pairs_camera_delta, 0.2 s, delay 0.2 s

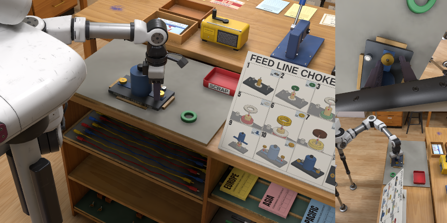R -34 -63 1491, 0 78 63, -5 63 -78, 37. Base. Camera 929, 2 -78 -62

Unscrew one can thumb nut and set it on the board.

position x=-10 y=+17 z=-22 rotation rx=-0.4 ry=-0.2 rz=+0.3 grip=-1 | base forward=+0 left=+0 turn_left=+0.0
